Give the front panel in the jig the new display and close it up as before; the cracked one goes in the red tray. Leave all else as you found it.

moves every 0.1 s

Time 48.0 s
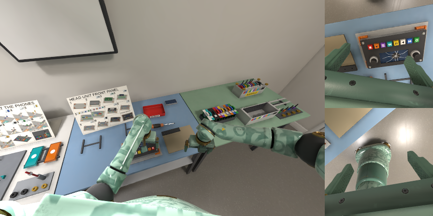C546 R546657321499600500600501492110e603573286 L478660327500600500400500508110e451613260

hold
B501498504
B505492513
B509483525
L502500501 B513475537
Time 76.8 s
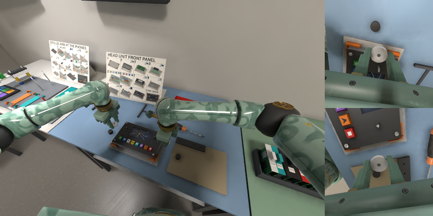C546 R507623314499600501532499595032e575560301 L435624339500600501532499595032e388566285

R549501469 L453502506
R547501471 L457505506
R540507474 L467513504
R531516479 L480522502
R519528488 L490531501
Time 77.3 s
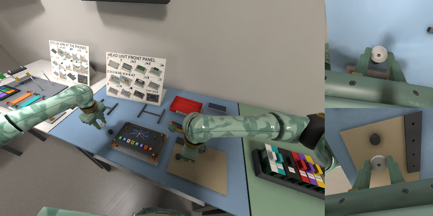C546 R528628302500600500532500595032e598561292 L417631341500600500532500595032e382566278

R508535495 L497534500
R502530499 L500527500
R501519499500500500500 L500515500
R500509499 L500506499
R500502499500500500520 L501501499500500500520
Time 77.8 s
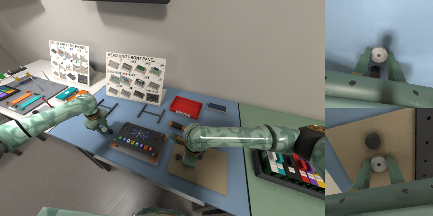C546 R529640301500600500532500595032e598569288 L417642341500600500532500595037e384571278

hold
L500500500
hold
hold
hold
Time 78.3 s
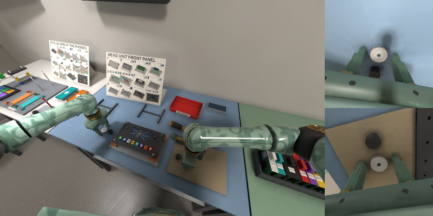C546 R529640301500600500532500595052e598569288 L417642341500600500532500595052e384571278

hold
hold
R500481500 L500480500
R501464500 L501462500
R504460498 L506459499
R510464495e513479500 L514463500
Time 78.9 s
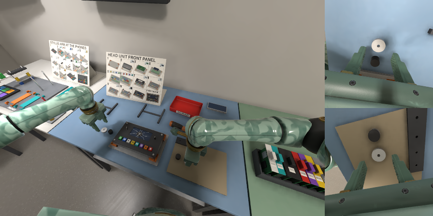C546 R530628301500600500532500595052e601562291 L418629341500600501532499595052e382566278

R525476489 L529474502499501500500
R540488483 L544484503499502500500
R548494480 L556492503
R548496479 L564497504500501500497
R530498486 L567499504500502500500
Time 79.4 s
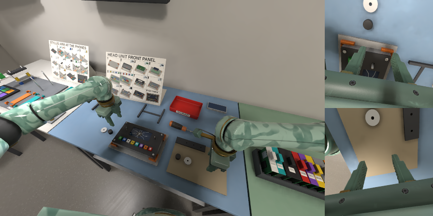C546 R550620293500600500532500595052e620555276 L443621343500600500534500594051e393566290

R510499495 L566499504500502500497
L565500505500502500500
L566500505
L567499504501501499500
L567499504501502499500e558503514
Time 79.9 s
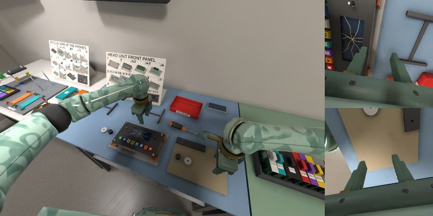C546 R552620292500600500532500595052e622555274 L479621347499600500537500593048e420568305

L567500504e563502510
L565500505500502499497
L562501505
L556505503501502499500
L536515502
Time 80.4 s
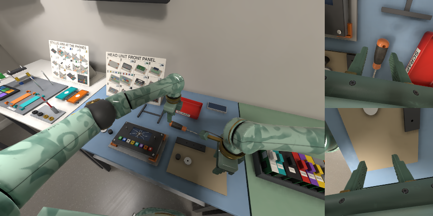C546 R552620292500600500532500595052e622555274 L514622350499600499540501591045e455566307

L515523501
L503517501
L499506501
hold
hold
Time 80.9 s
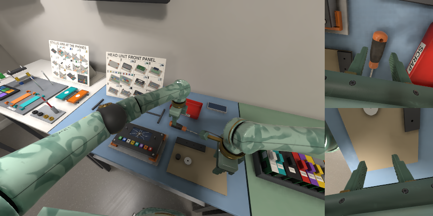C546 R552620292500600500532500595052e622555274 L518629350500600500541500591045e461568305

hold
L500509498500499500500
L500517497
L500519498
L500518499
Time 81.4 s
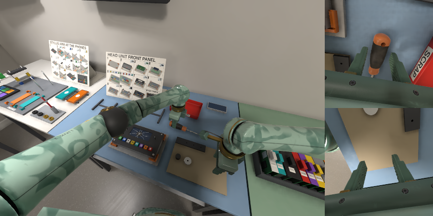C546 R552620292500600500532500595052e622555274 L518636350500600500540500592045e462571304

L500517499
L500515500
L499509500
hold
L500500500
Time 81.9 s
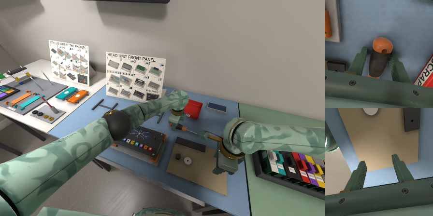C546 R552620292500600500532500595052e622555274 L518641350500600500540500592045e465573302

hold
L500499500500500500460
L500499499500500500460
L500499499500500500464
hold
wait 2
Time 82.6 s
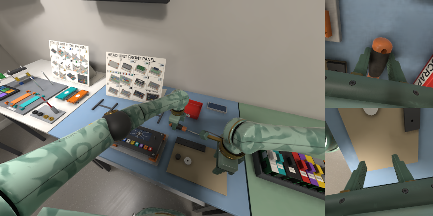C546 R552620292500600500532500595052e622555274 L518641349500600500540500592033e465573302

L500491500
L500482500
L499479500
L499478500500501500500
L498471502501508502500
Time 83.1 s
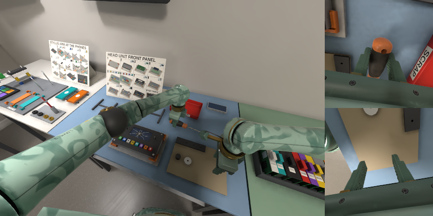C546 R552620292500600500532500595052e622555274 L518633350500600500541500591033e462570304

L497465504502515503500
L496465507504523506500
L494468509508529510500
L494471510512532512500
L494473511514532511500e489488507
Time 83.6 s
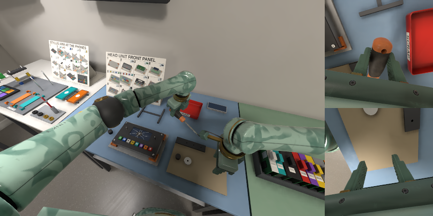C546 R552620292500600500532500595052e622555274 L515615354489598515577499564033e459563308

L493473511515532509500
L494473511517532507500
L495473511519531505500
L495474510519531503500
L496474510520531501500
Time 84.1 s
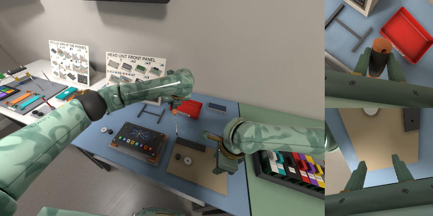C546 R552620292500600500532500595052e622555274 L512600360497585552600500507033e444560311

L496478510521529498500
L497493509522524496500
L498509506520518495500
L499519501512510496500
L499521497
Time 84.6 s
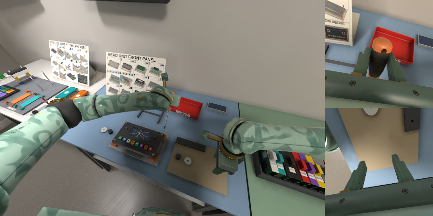C546 R553620292500600500532500595052e622555274 L511599364525562575595500468033e426567307

L499514497
hold
hold
hold
L497505494
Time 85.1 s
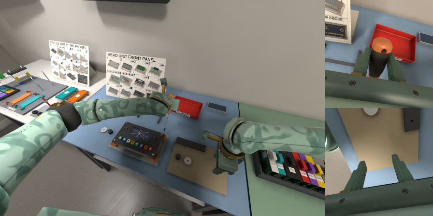C546 R552620292500600500532500595052e622555274 L511603363526561575595500468033e426568306

L495509488
L496506489
L498501493
L499500495498500501500
L499499496496500502500
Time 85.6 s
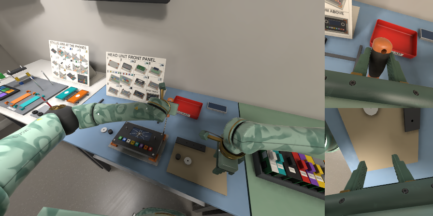C546 R552620292500600500532500595052e622555274 L509606359525561575595500468033e423571305

L498497494493500503500
L497495491490500504500
L496494488486500505500
L496493486484500505500
L495493485483500506500
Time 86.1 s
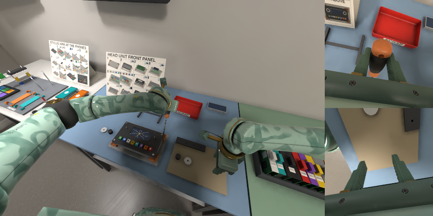C546 R552620292500600500532500595052e622555274 L507603354521576561595500468032e425565307

L494494484482500507500
L494494483481500507500
L494494482480500507500
L493494480479500508500
L493495479479500508500
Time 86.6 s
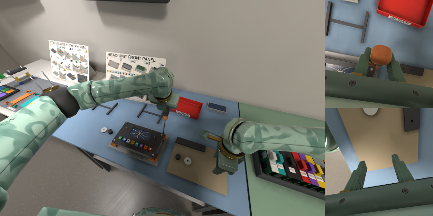C546 R552620292500600500532500595052e622555274 L504600346511594533595500468032e428556310

L493497480479500507500
L493497482480500507500
L494497484483500506500
L496498486486500505500
L498498491491500503500
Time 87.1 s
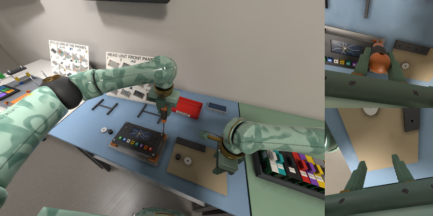C546 R552620292500600500532500595052e622555274 L502599338501600504595500468032e432550312

L499499496
hold
hold
L498499494
L497500491
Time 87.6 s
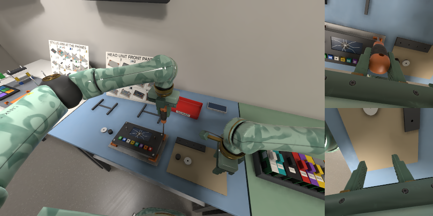C546 R552620292500600500532500595052e622555274 L501599336501600502595500468032e432549312

L496500489
L496500490
L498500494
L500501498
L500504500
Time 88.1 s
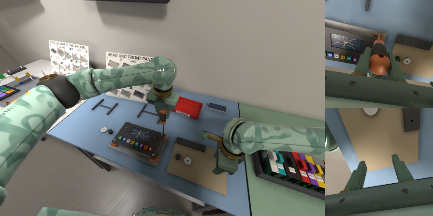C546 R552620292500600500532500595052e622555274 L500599334501600502595500468031e430549312

L500508499498500501500
L500506499
hold
hold
L499490499
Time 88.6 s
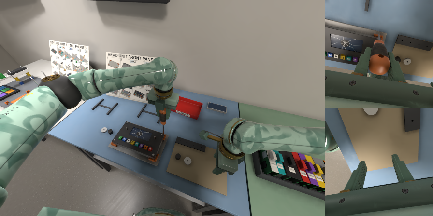C546 R552620292500600500532500595052e622555274 L501600334500600501595500468031e431550312

L499476499
L499468499
L500471499500503500500
L499477497500519500500
L498483495500536500500
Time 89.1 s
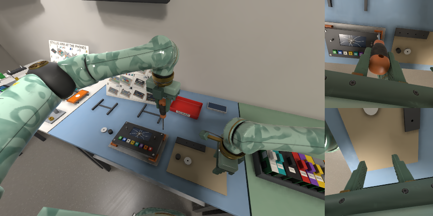C546 R552620292500600500532500595052e622555274 L500586333500600500586500449031e431541313

L497491494500543500500
L497499493500544500500
L497506493500545500500
L498510494500545500500
L499511496500544500500
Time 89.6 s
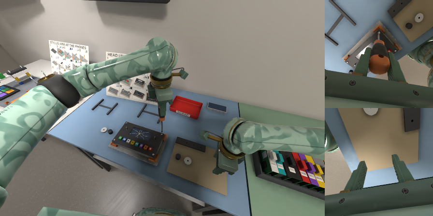C546 R552620292500600500532500595052e622555274 L499587330500600499518499402031e431549312

L499510498501541500500e504525496
L500506500501525500500
L500502500500509500500
hold
L500499499
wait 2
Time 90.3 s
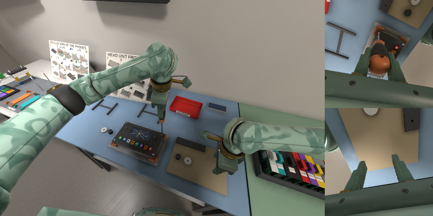C546 R552620292500600500532500595052e622555274 L499590330500600500487500401031e432556311

L500502499
L500505499
L500506499
L500505499500496500500
L500504499500475500500
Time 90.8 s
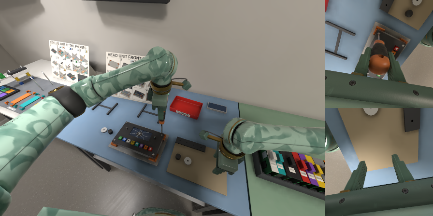C546 R552620292500600500532500595052e622555274 L499592330500600500494500400031e432557311

L500504499500453500500
L501504499499443500500
L501504500499441500500e496486502
L500504499499441500500
L500504499499441499500
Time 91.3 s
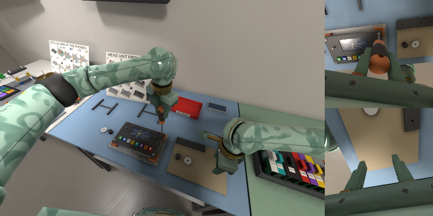C546 R552620292500600500532500595052e622555274 L499592330500600500585500447031e430548312

L500504499499440499500
L501504499499440500500
L501503499499441500500
L501503499499441499500
L501503499499441499500
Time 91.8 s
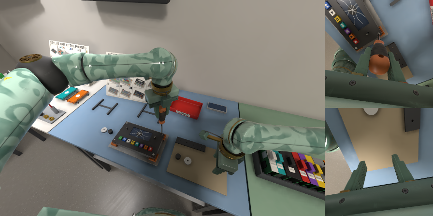C546 R553620292500600500532500595052e622555274 L499592330499600501584500554031e429537313

L501503499499441499500
L501503499499441499500
L501503500499441499500
L501503500499441499500
L501503499500441499500
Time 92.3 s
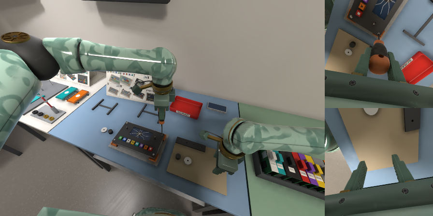C546 R553620292500600500532500595052e622555274 L499592330499600500489500599031e430526312

L501503499500440499500
L500503500500441499500
L500503500500441499500
L500503499500441499500
L500503499500440499500
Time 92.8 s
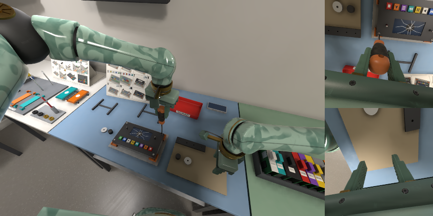C546 R552620292500600500532500595052e622555274 L499592330499600501406499533031e433515310

L500503499500441499500
L501503499499441499500
L501503499499445500500
L501503499500465500500
hold
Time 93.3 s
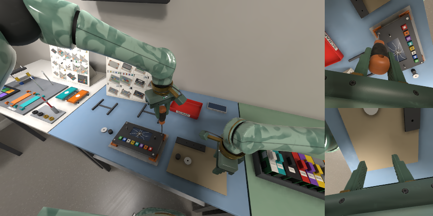C546 R552620292500600500532500595052e622555274 L499592330499600501414499450031e438506306

L500503499499498499500
hold
hold
L500498499500504499500
L499494500500511499500
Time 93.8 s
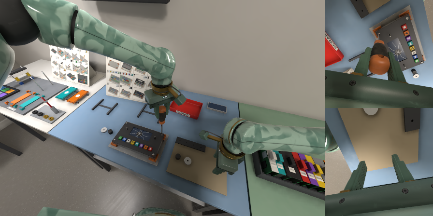C546 R552620292500600500532500595052e622555274 L499592330500600501412500453031e438506306

L500493500499530499500
L500497500500548500500
L500499500501556500500
L500500500500557500500
L500500500500558500500
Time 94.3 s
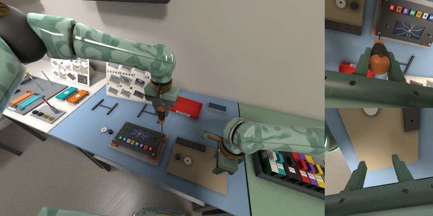C546 R552620292500600500532500595052e622555274 L499591330500600500410500544031e432515309

L500500500501557500500
L500500500501557500500
L500499499500558500500
L500499499500558500500
L500500500501557500500
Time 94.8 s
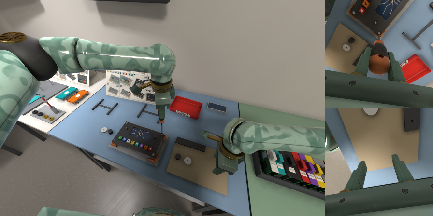C546 R552620292500600500532500595052e622555274 L499590330500600500499500600031e429526312

L500500500501557500500
L500500499501557500500
L500500499500557500500
L499500499500557500500
L499499499501558500500
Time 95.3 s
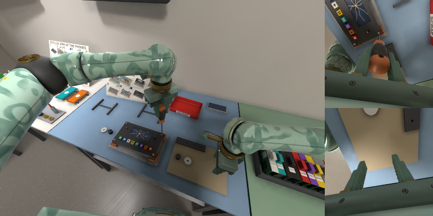C546 R552620292500600500532500595052e622555274 L499591330500600500589500546031e428537312

L500499499501557500500
L500500500500557500500
L500500500500557500500
L500500499501557500500
L500499499501558500500
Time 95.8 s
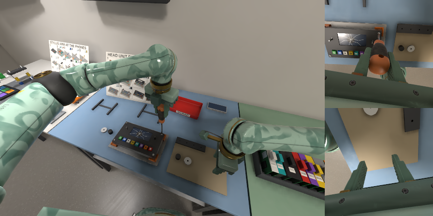C546 R552620292500600500532500595052e622555274 L499591330500600500581500442031e429547312

L499499499500558500500
L499500500500553500500
L500500500500533500500e504514498
L500500499500511500500
hold
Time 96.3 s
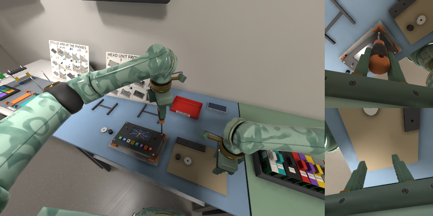C546 R552620292500600500532500595052e622555274 L499591330500600500531500405031e431554311

hold
L501500500
L501501500
L501503499
L500505499500496500500
L500504499500475500500
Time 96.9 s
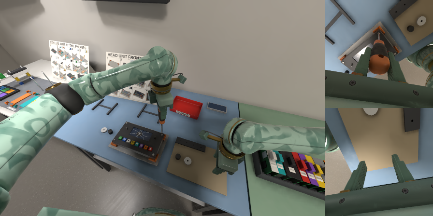C546 R552620292500600500532500595052e622555274 L499592330500600500534500406031e431555311

L500502499500453500500
L501502499500443500500
L501502500499442500500
L501502500499442500500e497486501
L501502499500442500500
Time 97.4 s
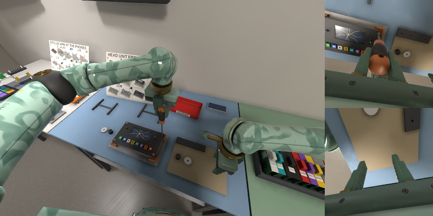C546 R552620292500600500532500595052e622555274 L499592330500600500598500479031e429545313

L501502499500441499500
L501502499500441499500
L501502500500442499500
L501502500500442499500
L501502500500441499500
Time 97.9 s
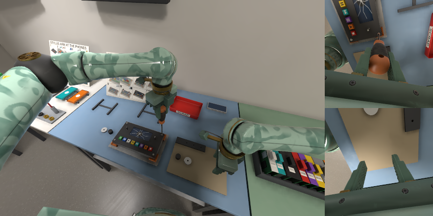C546 R552620292500600500532500595052e622555274 L499592330499600500562500579031e429535313

L501502500500441499500
L501502500500442499500
L501502500500442499500
L501502499500441499500
L501502499500441499500
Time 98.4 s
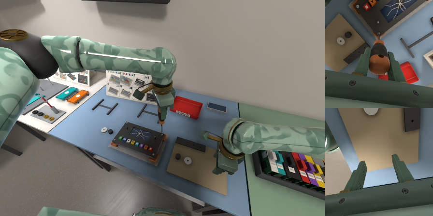C546 R552620292500600500532500595052e622555274 L499592330499600500455500589031e431524312

L501502499500442499500
L500502500500441499500
L500502499500442499500
L501502499500442500500
L501502499500441500500
